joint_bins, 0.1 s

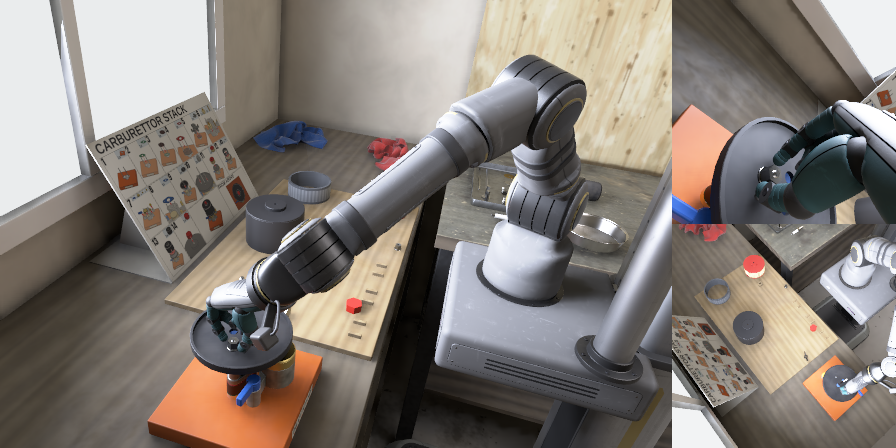R joints -68 38 -19 88 -37 48 88, 441 343 967, 3 -10 -99, 98 -21 5, 10, tips 13 24 104, 13 56 105, 5 36 62. Torso joints 586. Base. Camera 209 779 1430, 21 -84 -49, -95 -29 9

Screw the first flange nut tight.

128 128 128 128 128 127 128 30 128 128 128 128 128 128 128 128 128 128 128 128 128
